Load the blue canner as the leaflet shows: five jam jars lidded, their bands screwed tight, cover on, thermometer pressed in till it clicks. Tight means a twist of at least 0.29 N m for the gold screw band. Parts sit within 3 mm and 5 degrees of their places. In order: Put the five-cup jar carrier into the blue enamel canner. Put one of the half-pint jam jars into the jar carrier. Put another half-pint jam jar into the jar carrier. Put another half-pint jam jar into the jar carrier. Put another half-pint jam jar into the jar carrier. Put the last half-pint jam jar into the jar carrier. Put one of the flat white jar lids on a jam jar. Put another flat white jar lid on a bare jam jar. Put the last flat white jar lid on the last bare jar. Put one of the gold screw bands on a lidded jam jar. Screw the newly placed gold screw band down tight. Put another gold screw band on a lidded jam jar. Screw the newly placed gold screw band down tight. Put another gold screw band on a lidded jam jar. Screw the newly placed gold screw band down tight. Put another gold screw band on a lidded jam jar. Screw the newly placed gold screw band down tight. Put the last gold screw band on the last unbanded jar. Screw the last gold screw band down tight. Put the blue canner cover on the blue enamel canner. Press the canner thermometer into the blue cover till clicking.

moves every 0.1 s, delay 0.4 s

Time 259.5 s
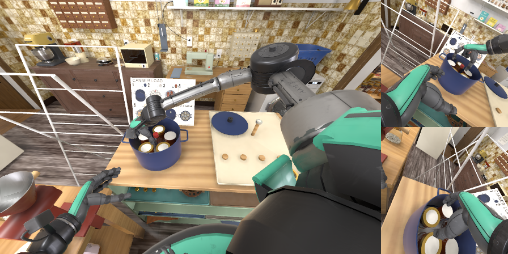C543 R453607343502600506411499545076t515501625i523592625m506593625r490541564l478540558e554529331 L444609295569547555562499422091t515506624i521400625m504400625r487400621l472400605e436599166 E468542

R561507539499491500500e534512484
R563508535499491500500e529514485
R566508529499492500500
R569509523498493499500
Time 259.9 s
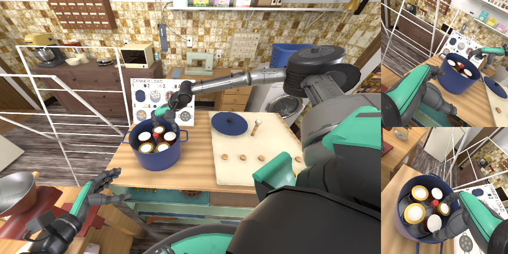C543 R475605359501600504406500533080t515499625i523594625m506595625r490540566l479539560e574530326 L444610295569547554562499422091t515506624i521400625m504400625r487400621l472400605e436599166 E468542

R571509514498495499500
R571509505
R572509495499499500500
R571509487498501500500
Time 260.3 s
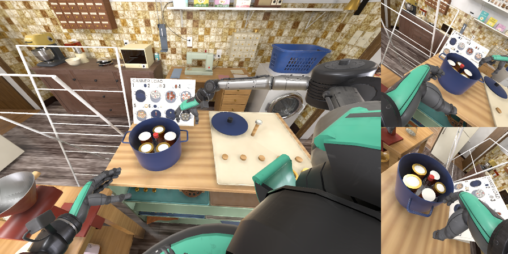C543 R501608373500600503402499521080t515499625i523594625m506595625r490540566l478539560e588535319 L444610295569547554562499422091t515506624i521400625m504400625r487400621l472400605e436599166 E468542

R569508480498502500500
R567509474498504499500
R565508469499505499500e527505451
R563508465499506500500e525507447
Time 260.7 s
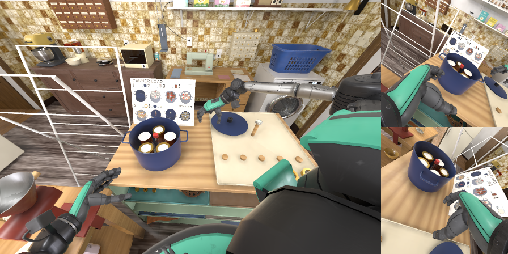C543 R530612376500600501402499517080t515499625i523594625m506595625r490540566l478539560e600539309 L444610295569547554562499422091t515506624i521400625m504400625r487400621l472400605e436599166 E468542

R561508461498507500500e521506445
R560508458498507500500e516502446
R559508458498507500500e511501447
R558507458498508500500e507501450
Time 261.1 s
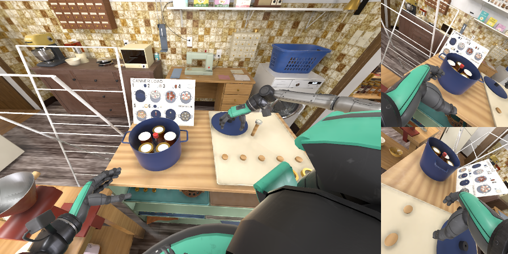C543 R558615366500600499403500522080t515499625i523594625m506595625r490540566l478539560e612540291 L444610295569547554562499422091t515506624i521400625m504400625r487400621l472400605e436599166 E468542

R558508457498508500500e502501453
R558509457498508500500e500502458
R558512458498507500500
R555520460498507500500
